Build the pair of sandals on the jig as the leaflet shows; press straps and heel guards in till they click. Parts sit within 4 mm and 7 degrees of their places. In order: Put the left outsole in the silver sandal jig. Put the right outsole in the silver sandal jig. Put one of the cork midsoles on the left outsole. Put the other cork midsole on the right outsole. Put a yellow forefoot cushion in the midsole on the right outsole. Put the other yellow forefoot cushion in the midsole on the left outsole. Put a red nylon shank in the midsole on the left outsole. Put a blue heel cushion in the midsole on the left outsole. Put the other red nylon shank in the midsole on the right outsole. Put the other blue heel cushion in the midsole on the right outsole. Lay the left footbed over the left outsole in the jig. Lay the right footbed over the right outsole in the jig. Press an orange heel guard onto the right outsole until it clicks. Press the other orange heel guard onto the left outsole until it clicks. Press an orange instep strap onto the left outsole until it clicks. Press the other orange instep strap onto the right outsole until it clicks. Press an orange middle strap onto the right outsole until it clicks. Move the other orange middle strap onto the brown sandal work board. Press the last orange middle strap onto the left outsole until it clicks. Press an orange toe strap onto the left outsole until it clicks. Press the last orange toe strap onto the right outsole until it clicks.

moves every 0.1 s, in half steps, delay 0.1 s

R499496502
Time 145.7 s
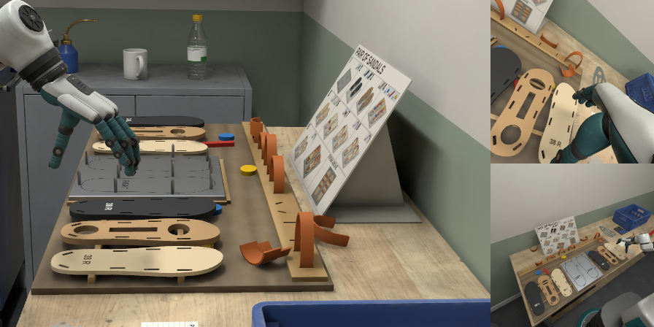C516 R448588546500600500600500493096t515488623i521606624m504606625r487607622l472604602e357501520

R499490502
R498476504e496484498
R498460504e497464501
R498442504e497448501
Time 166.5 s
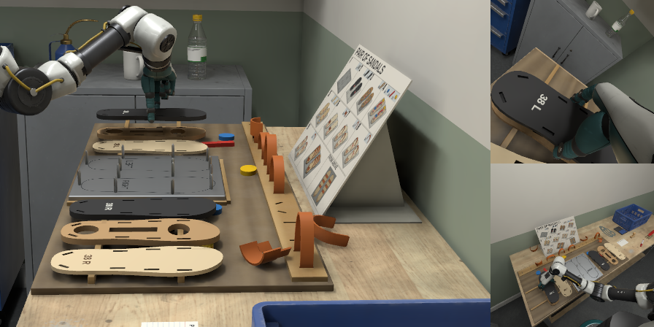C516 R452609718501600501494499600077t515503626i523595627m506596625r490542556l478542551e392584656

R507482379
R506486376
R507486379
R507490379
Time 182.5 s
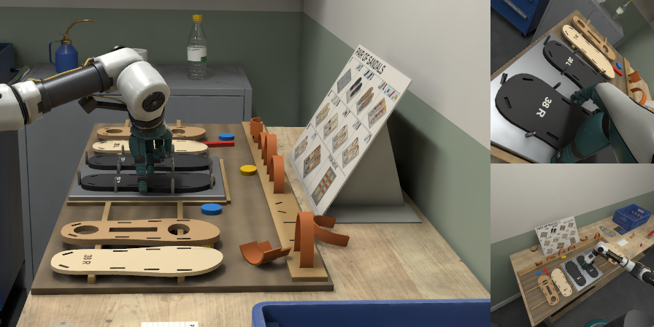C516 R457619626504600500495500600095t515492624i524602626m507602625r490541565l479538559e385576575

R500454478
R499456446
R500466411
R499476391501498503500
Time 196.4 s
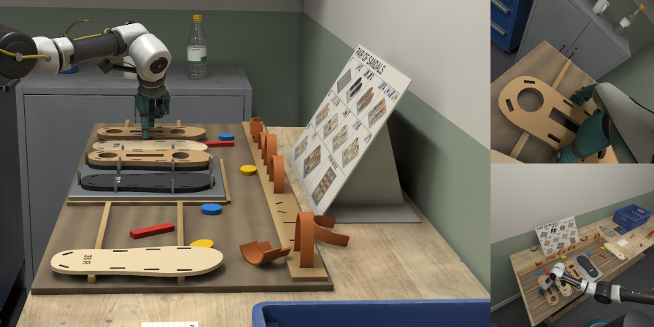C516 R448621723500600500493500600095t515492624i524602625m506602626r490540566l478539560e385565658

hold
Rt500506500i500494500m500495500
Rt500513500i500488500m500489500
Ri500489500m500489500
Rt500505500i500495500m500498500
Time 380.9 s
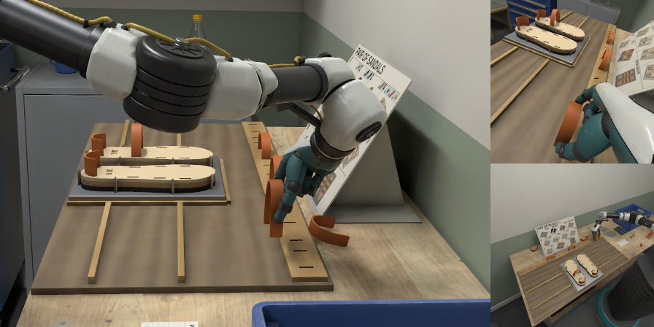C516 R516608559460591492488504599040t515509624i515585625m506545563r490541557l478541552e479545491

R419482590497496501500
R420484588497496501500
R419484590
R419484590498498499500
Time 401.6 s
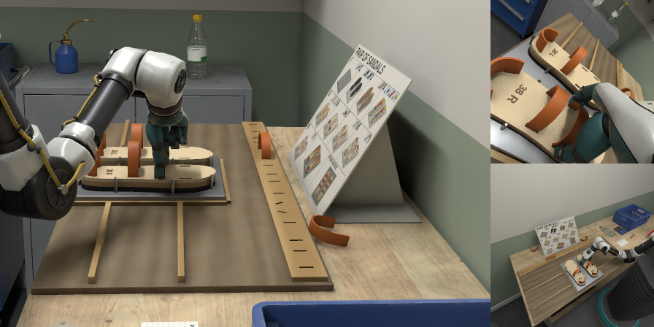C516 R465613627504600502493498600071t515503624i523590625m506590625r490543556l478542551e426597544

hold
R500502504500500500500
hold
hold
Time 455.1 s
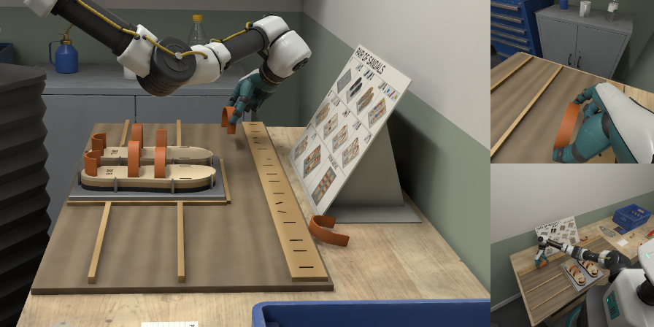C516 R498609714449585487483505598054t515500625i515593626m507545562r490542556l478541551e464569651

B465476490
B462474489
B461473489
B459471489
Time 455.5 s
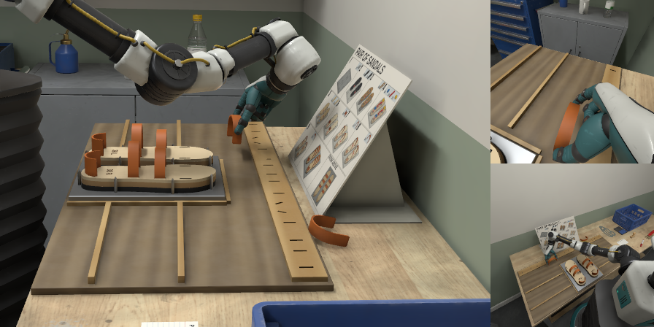C516 R502609692449585488486505599054t515500625i515593626m507545562r490542556l478541551e466569631

B459471488
B458471488
B458471488
B457471488
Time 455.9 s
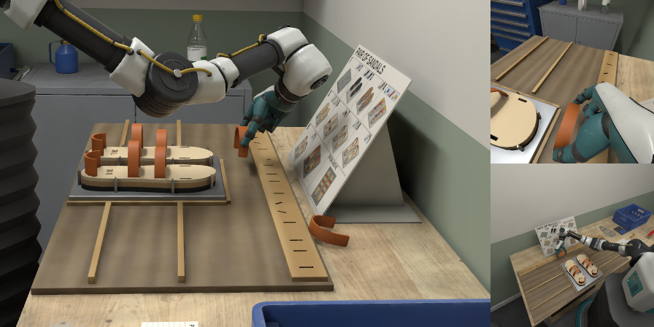C516 R505609666448585490489505599054t515500625i515593626m507545562r490542556l478541551e468569607

Rt502517501r500501500l500501500 B459471488
B459471488
B461473489
B462474490
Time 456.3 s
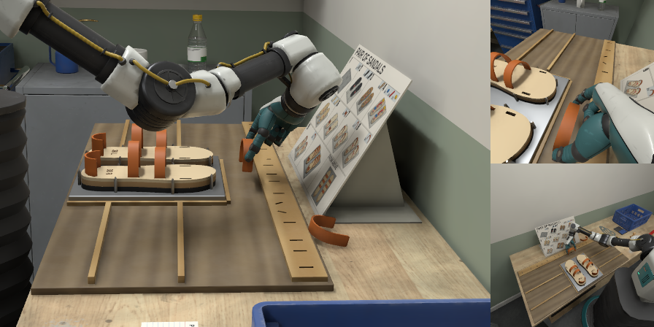C516 R508609640448585492493505600054t516500625i515593626m507545562r490543556l478542551e468569582

B464475490
Rt500518500 B467477490
B469479491
B472481492
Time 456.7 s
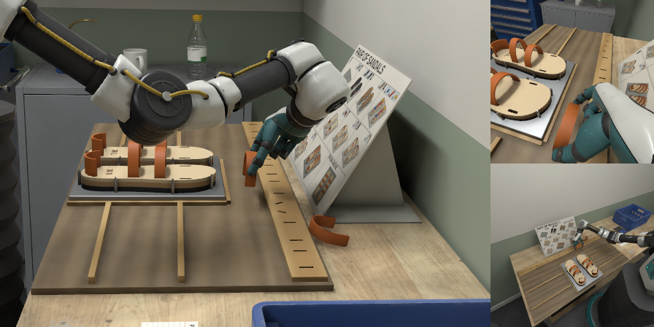C516 R509609617448585494496505600054t516500625i515593626m507545562r490543556l478542551e468569561

B475483493
B478484494
B482487495
B486490496
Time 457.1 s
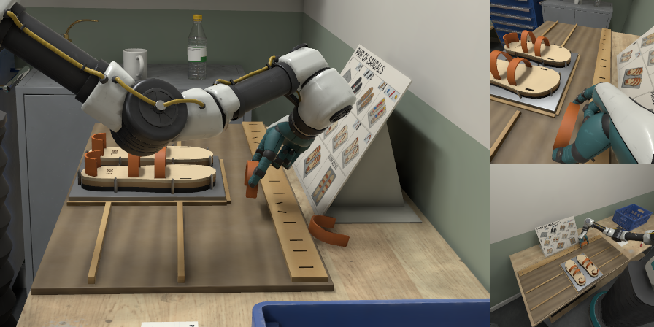C516 R509609602448585495497505600054t516500625i515593626m507545562r490543556l478542551e467569545

B490493497
B493495498
hold
Rt499518501
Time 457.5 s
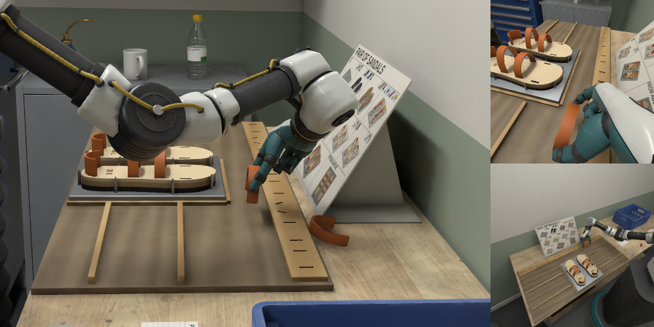C516 R510609596448585495498505600054t516500625i515593626m507545562r490543556l478542551e467569538

hold
hold
hold
hold
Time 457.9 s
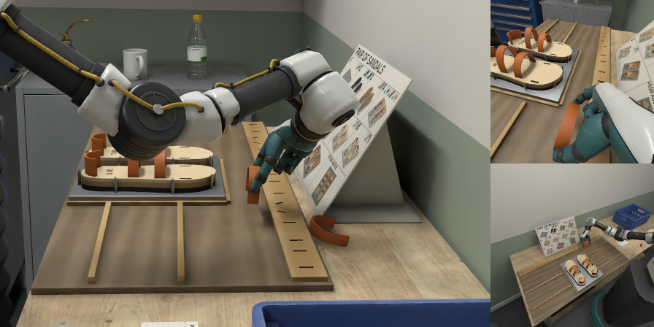C516 R510609597448585495498505600054t515500625i515593626m507545562r490543556l478542551e467569538

R485482517
R475470539501500498500
R459464571501498498500
R451468589502498496500
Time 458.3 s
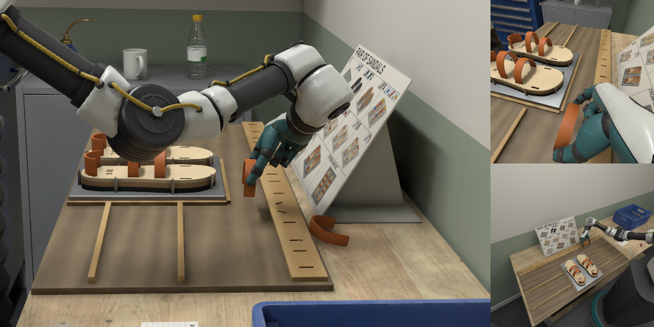C516 R507606601448585495498505600054t515500625i515593626m507545562r490543556l478542551e467570539

R445474602504498497500
R444480604504498497500
R442484603504498497500
R442486603
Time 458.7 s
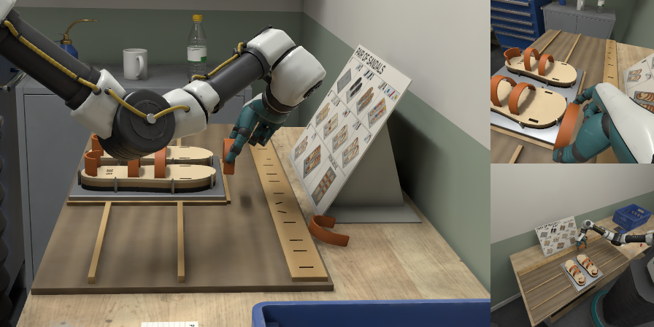C516 R497602620449586496497503600054t515500625i515593626m507545562r490543556l478542551e462574550

R441488605502498496500
R441492605502498496500
R441496605504498495500
R444498604
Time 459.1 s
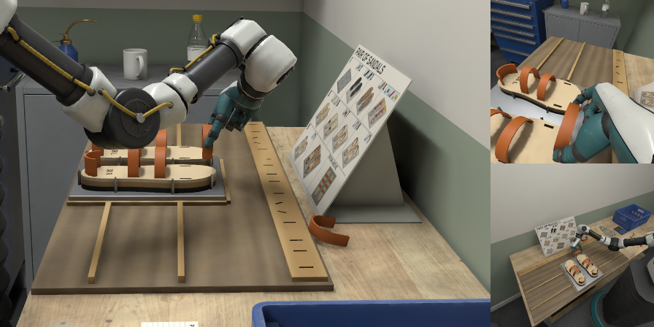C516 R486601640451587496495502600054t515500625i515593626m507545562r490543556l478542551e454575566

R447504597504498497500
R452508586502498496500
R464518561
R476522537
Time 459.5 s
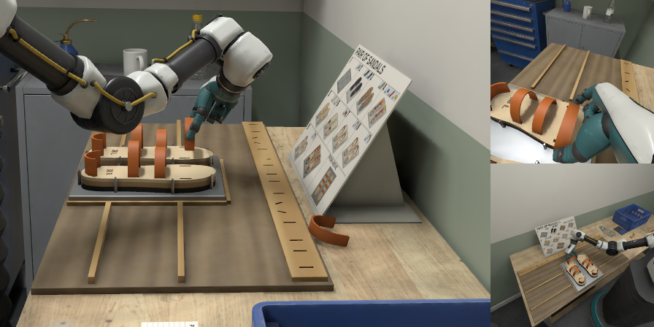C516 R477603658452588497494500600054t515500625i515593626m507545562r490543556l478542551e447573581

R489516515
hold
R497498501501500498500t502518501
hold
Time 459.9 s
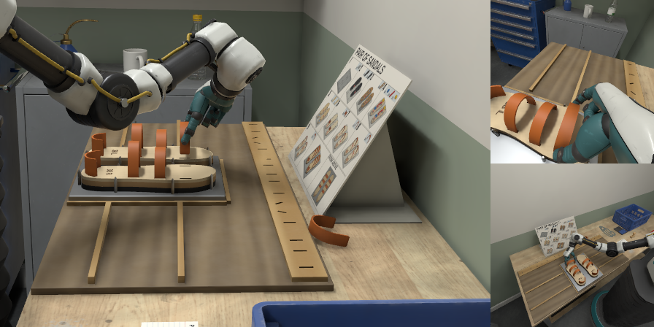C516 R475606662453588497494500600054t515500625i515593626m507545562r490543556l478542551e444572584

hold
hold
R497500501
R497504501
R496506500
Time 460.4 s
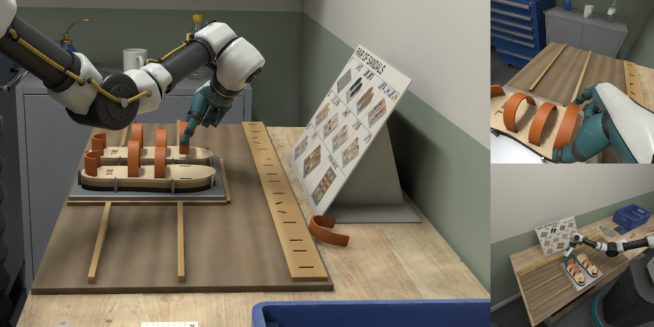C516 R475606662453588497494500600054t516500625i515593626m507545562r490543556l478542551e444572585

R496504500
hold
hold
R498496499t500518500
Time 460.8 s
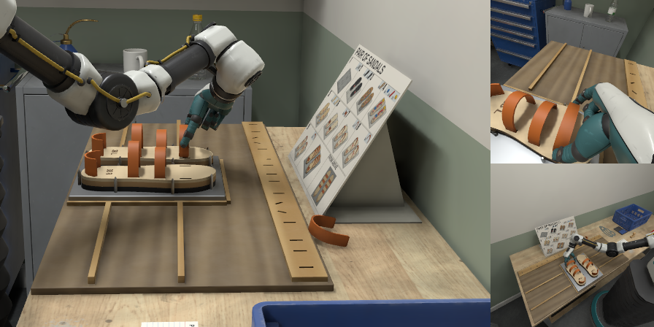C516 R475607662453588497494500600054t516500625i515593626m507545562r490543556l478542551e444572585

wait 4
R498498499503500499500
hold
R497502496
R496502498
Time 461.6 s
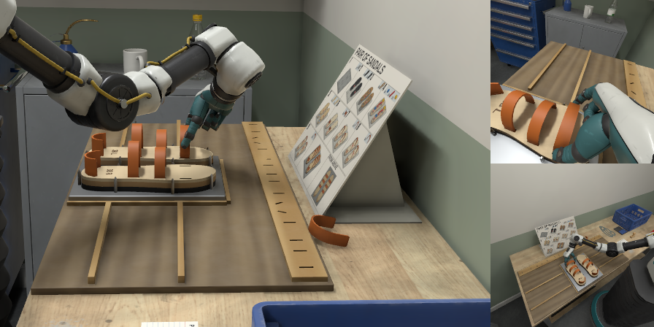C516 R475608662453588498494499600054t516500625i515593626m507545562r490543556l478542551e444572584

R498506499
R498506499
R498506499
R496508498
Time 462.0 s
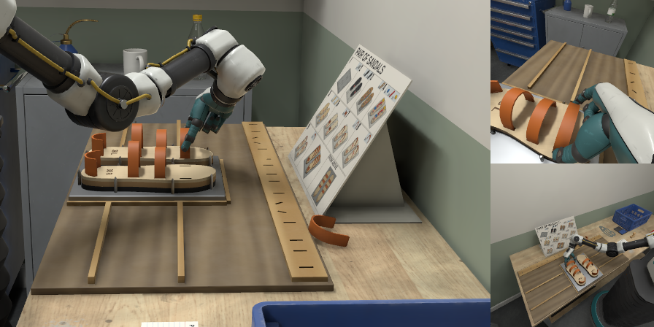C516 R475609662453588498494499600054t516500625i515593626m507545562r490543556l478542551e444572584

R496508498
R496510500
R497510501
R497510501t499518501
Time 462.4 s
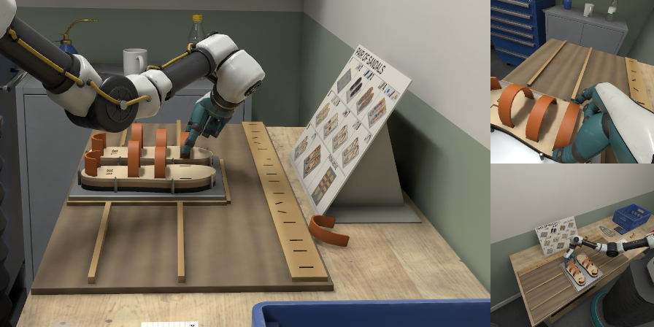C516 R475612662453588498494499600054t516500625i515593626m507545562r490543556l478542551e444573584

R498506499
R496502498
hold
hold
R498500499t500528499i502473499m500500501
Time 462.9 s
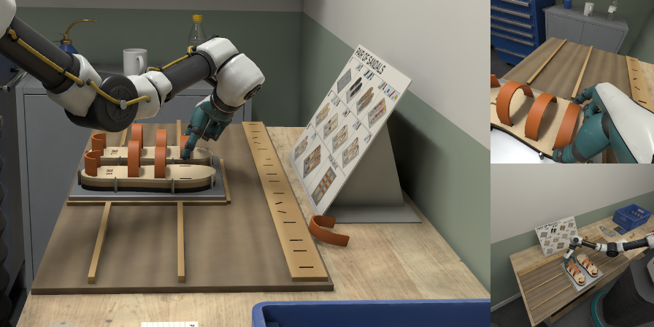C516 R475613662453588498494499600054t515500625i515593626m507545562r490543556l478542551e444572584

R498504499t501542495i503459495
R496510498t501543495i503458495
R496514498i503458494
R496518498m500500499
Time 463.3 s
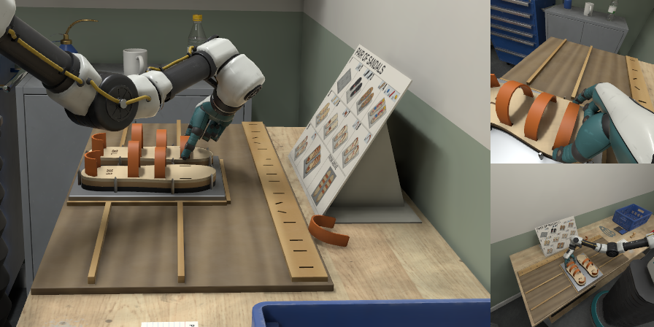C516 R475613662454589498494499600053t516500625i516592626m507545563r490543556l478542551e444572584

R496522498
R495526497
R495530497t500543494
R493534497
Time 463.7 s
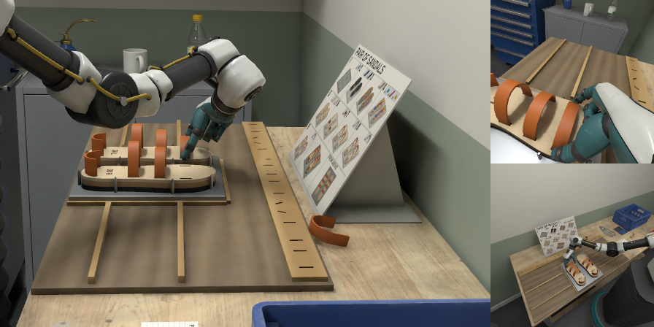C516 R476614662454589499494498600054t519500625i517592626m507545562r490543556l478542551e444571585

R493538497
R493538497497500501500
R500500504500500500500
hold
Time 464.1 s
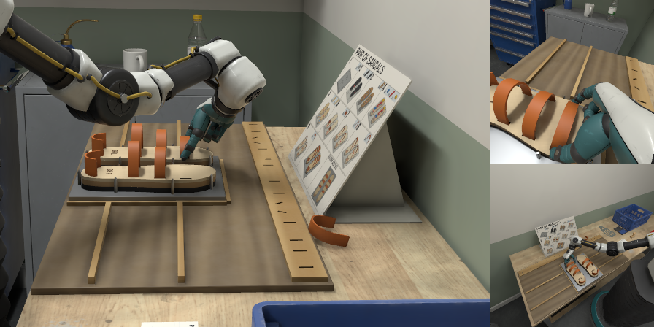C516 R476614662454589499493498600054t521500624i518592626m507545562r490543556l478542551e445570585

hold
hold
hold
hold
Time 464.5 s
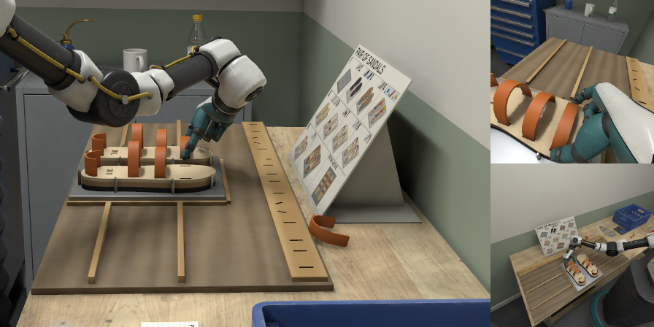C516 R476614662454589499493498600054t519499624i517591626m507545562r490543556l478542551e445571585

Rt499542496i501462495
R500498500t499520501i500482500
R498496499t500499500i500501500
R498496499t500498500i500502500
Rt500496500i500504500
hold
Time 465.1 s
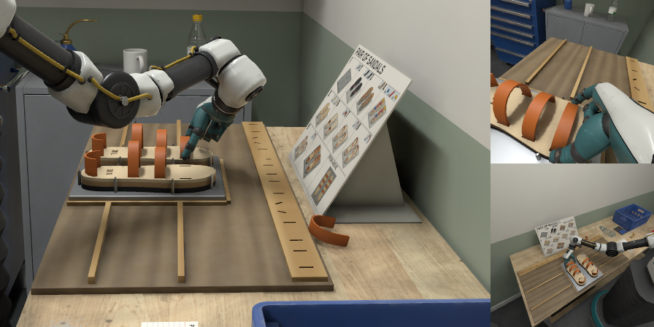C516 R476614663454589499493498600058t520496624i517592626m507545562r490543556l478542551e444571585

Ri500503500
Ri500501500
R496496500
hold
R498484499t497495499i499505499m500499505r500499502l500498503
R500464496t496495499i499506499m500498507r500498506l500499503
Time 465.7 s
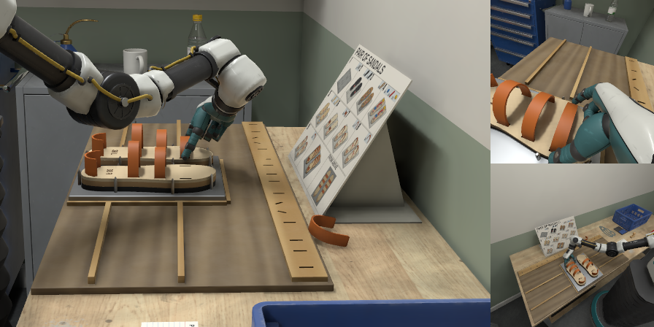C516 R476614663454589499493498600062t520494624i517596626m507545562r490543556l478542551e444571585

R509448480500500491500t496497499i498505499m500499508r500499504l501498505
R526450455501500479500t498501500m500500506l501499503
R543462429504498469500m500500505r500498503l501498504
R555474413505498462500r500498504
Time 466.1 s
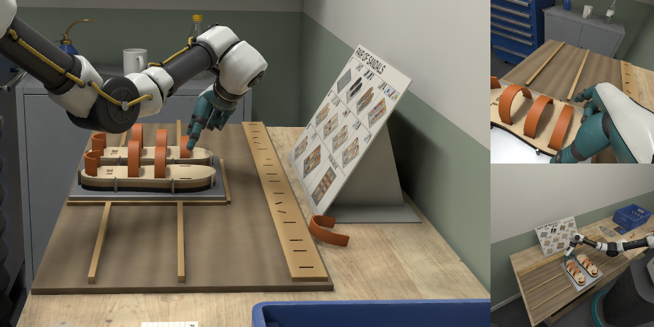C516 R479607659459591499493498600068t515490624i516602625m507544571r490541561l479540555e445574582

R560484407504498460500
R560492407503498457500r500500502l500500502
R560498407503498457500
R557502408505498458500r500501501
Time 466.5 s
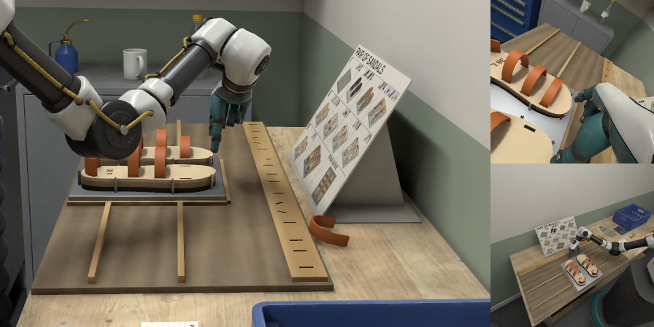C516 R492604642485599502492496600067t515491624i515602625m507543574r490539565l479539558e447581567

R558504406504498460500
R559506404503496457500
R561508405503498457500
R561512405503498457500
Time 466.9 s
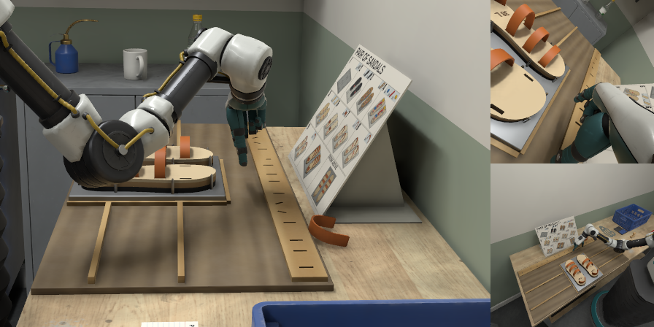C516 R505605624512599505489496599067t515491624i515602625m507543574r490540566l479539559e450586548

R557512408505498458500
R558514406505498458500
R561514405505498458500
R561514405503498457500
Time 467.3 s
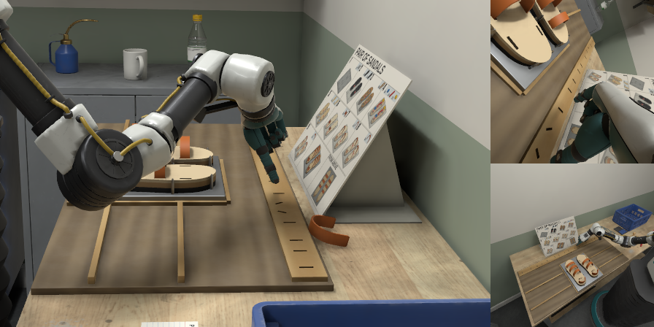C516 R518607607539592508487497599067t515491624i515602625m507543574r490540566l479539559e453583523

R561516405503498457500
R560518407505498458500
R554516419505498462500
R544512437504498469500
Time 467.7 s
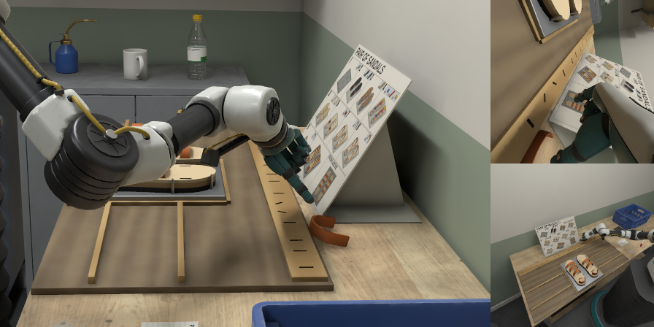C516 R531610588563577511485498599067t515491624i515602625m507543574r490540566l479539559e454572500

R528506460501498479500
R511502481501500489500
hold
R497498501
